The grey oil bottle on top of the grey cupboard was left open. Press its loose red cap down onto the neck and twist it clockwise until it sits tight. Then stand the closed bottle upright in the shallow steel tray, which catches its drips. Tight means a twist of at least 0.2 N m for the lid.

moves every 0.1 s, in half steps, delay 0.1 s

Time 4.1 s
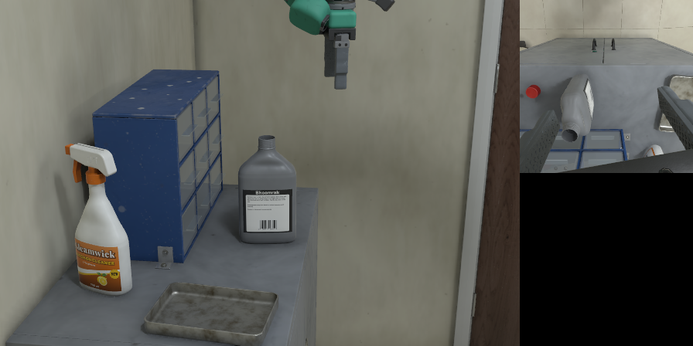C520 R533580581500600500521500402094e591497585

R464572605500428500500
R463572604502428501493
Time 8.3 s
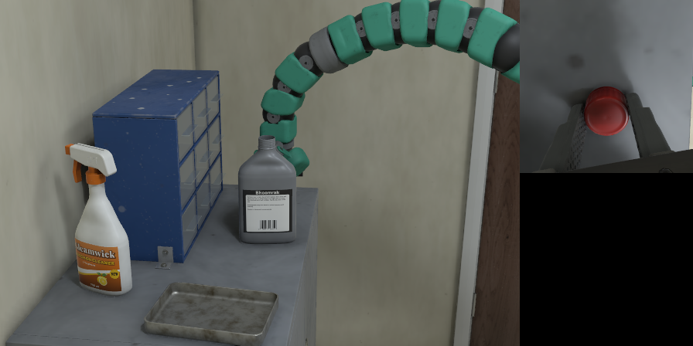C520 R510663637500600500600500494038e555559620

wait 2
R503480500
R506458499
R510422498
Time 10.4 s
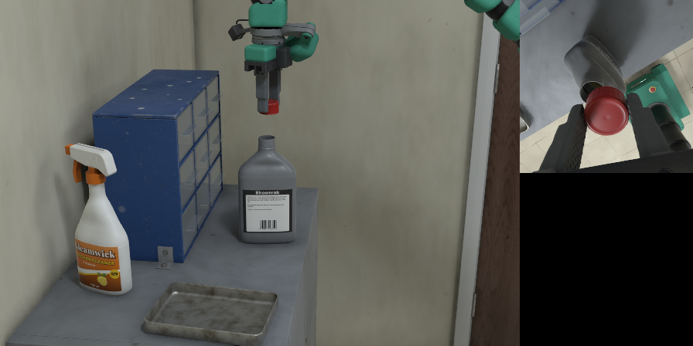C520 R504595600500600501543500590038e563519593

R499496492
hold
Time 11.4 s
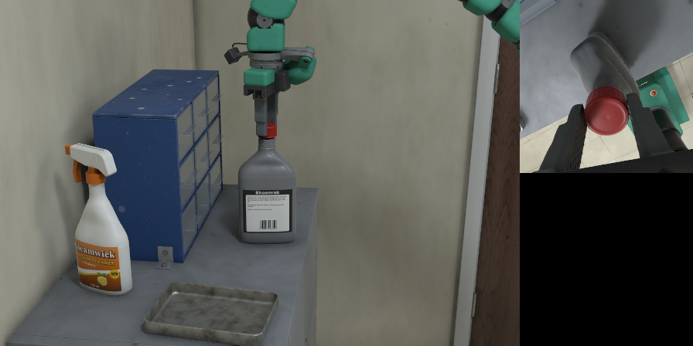C520 R503608598500600500541500591038e561524593

R503520500
R503510500
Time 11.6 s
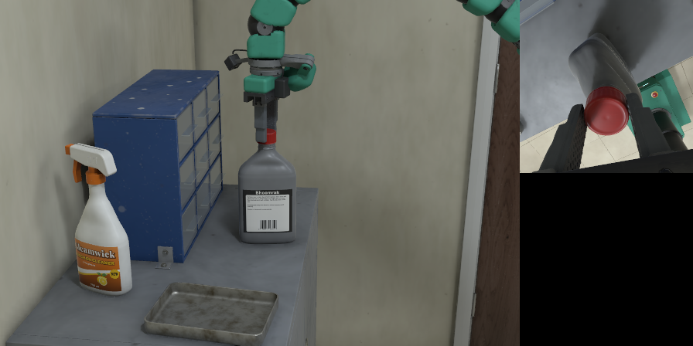C520 R503611598500600500541500591038e561525593

hold
hold
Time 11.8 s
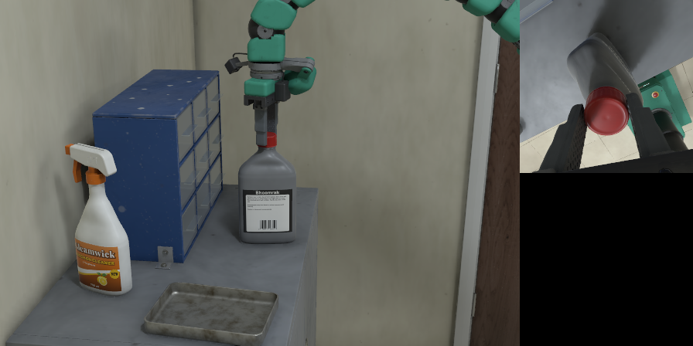C520 R504611598500600500541500591038e561525593

R500506500500516500500
R500510500500536500500
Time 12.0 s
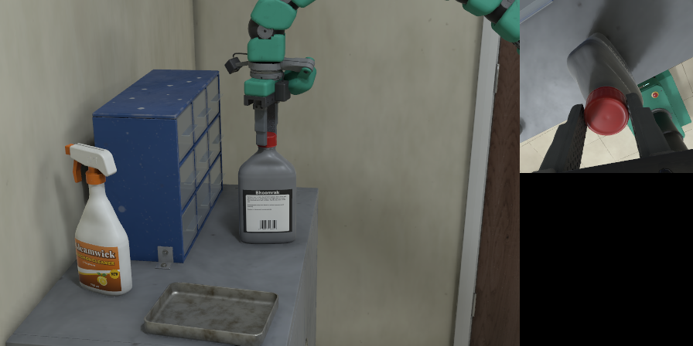C520 R504611598500600500542500591038e561525593

R501510498500568500500
R501512498498596499500
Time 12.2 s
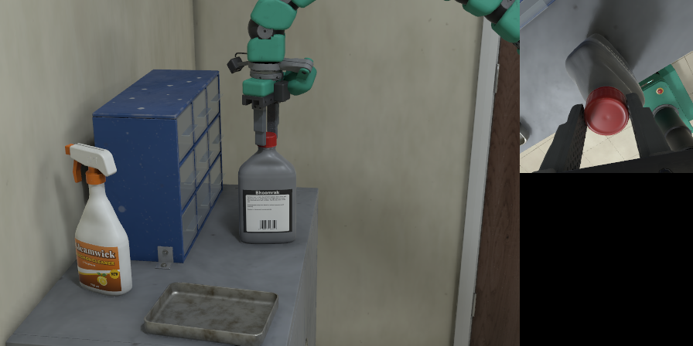C520 R504611598500600500557500582038e561525593

R500512500498612499500
R500512500497614500500
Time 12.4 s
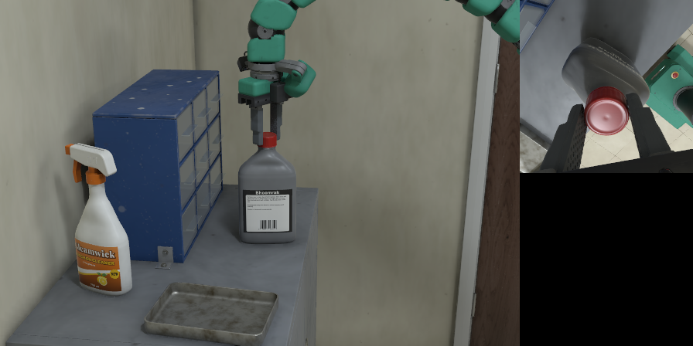C520 R504611598500600500584500555038e560525593

R501512498499612502500
R501512498499614502500
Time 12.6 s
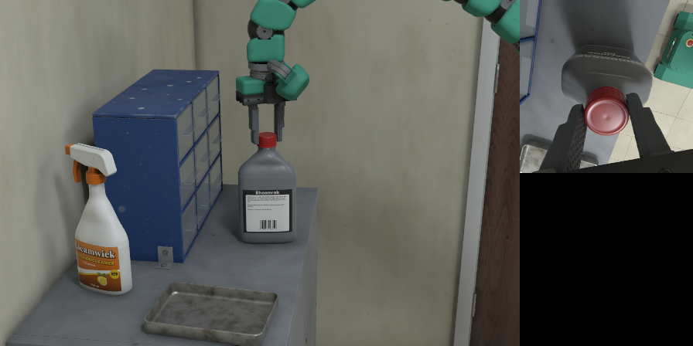C520 R504611598500600500599500516038e560525593

R500512500499614502500e502512501
R500512500497614500500e500516503
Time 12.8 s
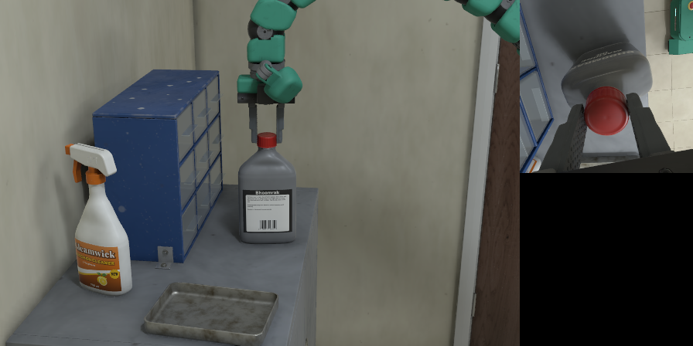C520 R504611598500600501597500474038e560526593

R500512497499612502500
R500512500499614502500
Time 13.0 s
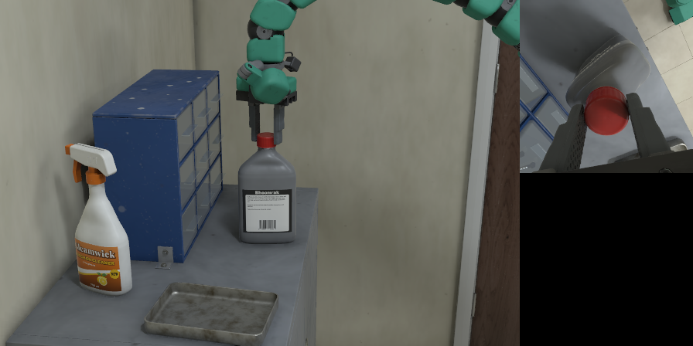C520 R504611598501600500578500438038e560526593

R500512500499614502500
R500512500499614502500
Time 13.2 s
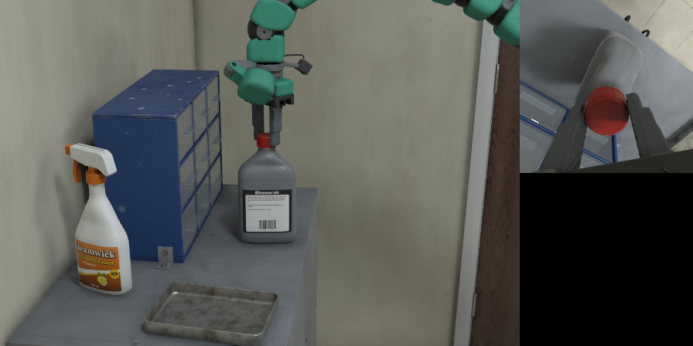C520 R504611598501600500546500411038e560526593

R500512500499614502500
R500512500499614502500
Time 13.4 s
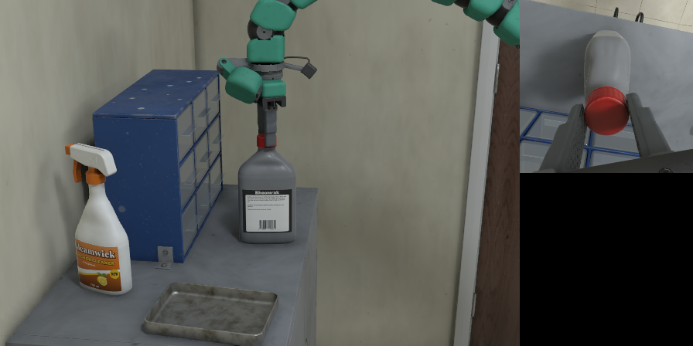C520 R504611598501600500506500400038e561527593

R500512500499614502500
R500512500499612502500
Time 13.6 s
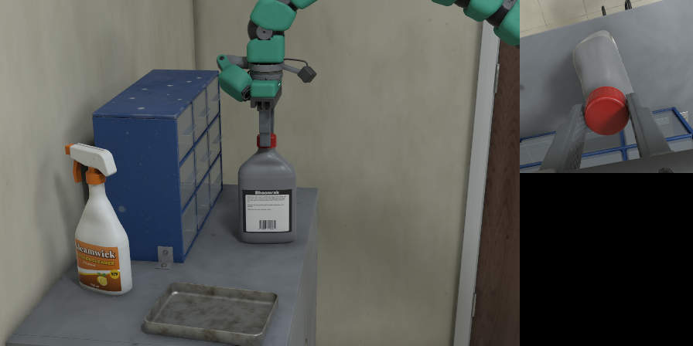C520 R504611598501600500465500406038e561527593

R499512502500612500500
R500512500500614500500
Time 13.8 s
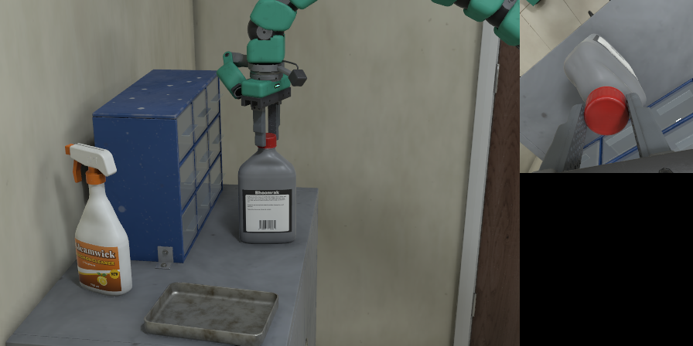C520 R504611598501600500430500428038e560527593

R500512500500614503500
R500512500502608501500
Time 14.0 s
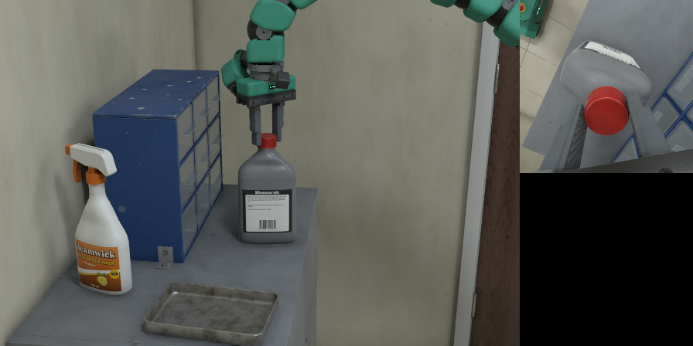C520 R504612598501600500407500463038e561527593

R500514503500584500500
R500514503500558500500e503514500
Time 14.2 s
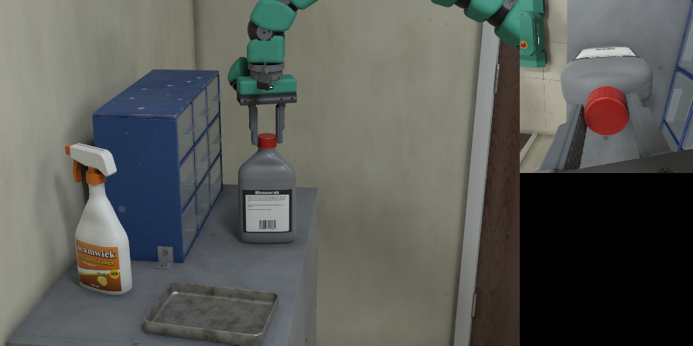C520 R504612598501600500400501499038e561527593

R500516503502544501500
R501518498502542501500
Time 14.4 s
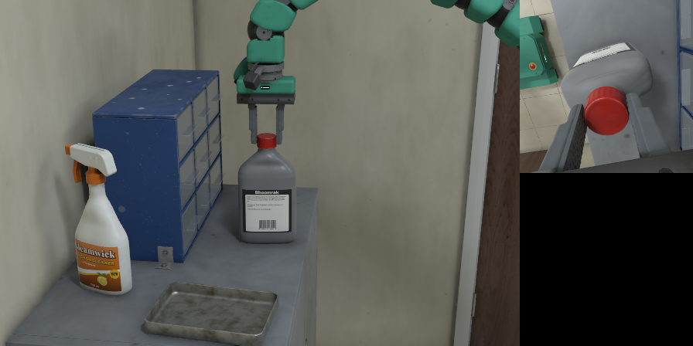C520 R504612598500600500401500517038e561528592

R500520500500540500500
R498520499500540500500
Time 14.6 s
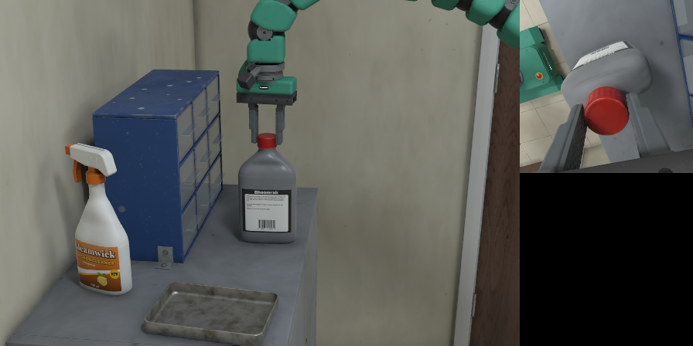C520 R504612598500600500405500531038e561528592

R498520499502542501500
R500520500502542501500
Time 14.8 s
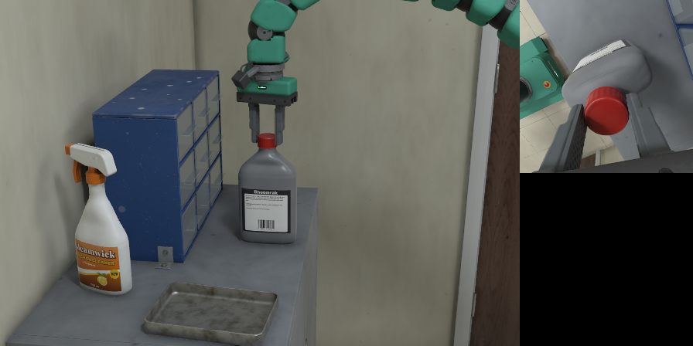C520 R504612598500600500410500544038e561528592

R498520499500542500500
R497520500500542500500
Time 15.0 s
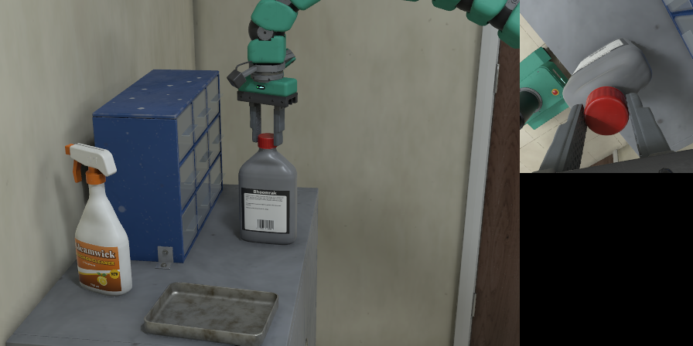C520 R504612598500600500418500557038e561528592

R497520500500542500500
R500520503500540500500
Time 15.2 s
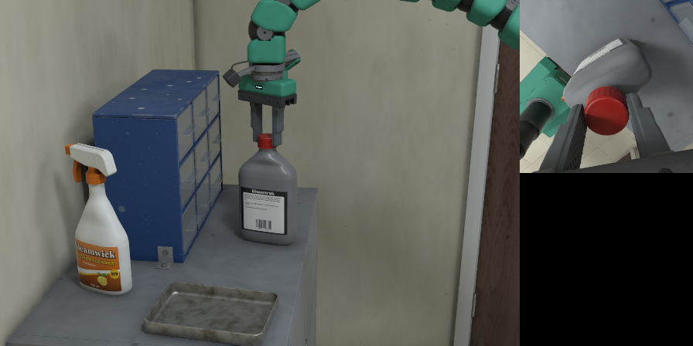C520 R504612598500600500427500568038e561529592

R500520503500526500500
hold
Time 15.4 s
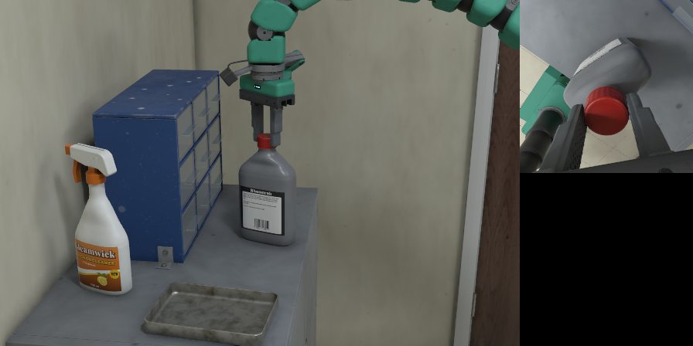C520 R504612598500600500436500577038e561529592

R500520500
hold
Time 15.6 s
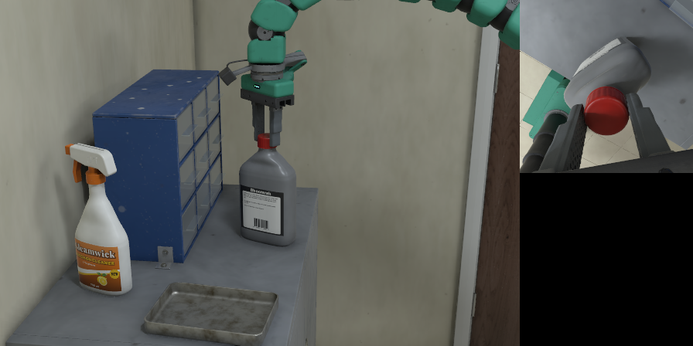C520 R504612598500600500437500578038e561529592

R500518500
R500510500
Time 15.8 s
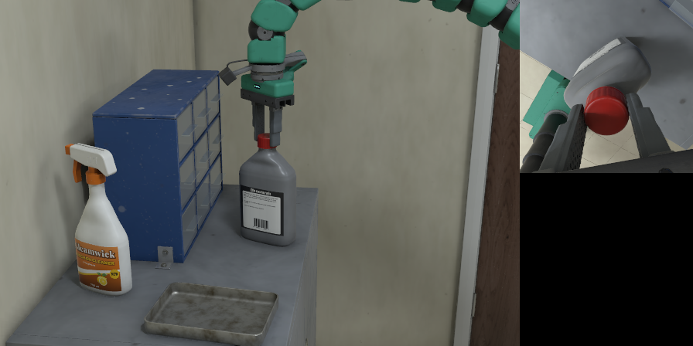C520 R504612598500600500437500578038e561529592

R500502500500502500518
hold
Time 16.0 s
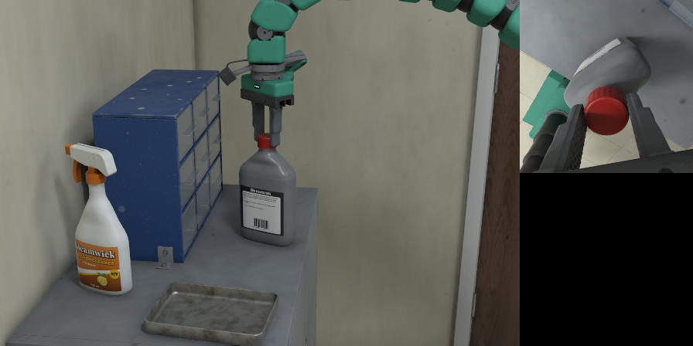C520 R504612598500600500438500578038e561528592

hold
hold
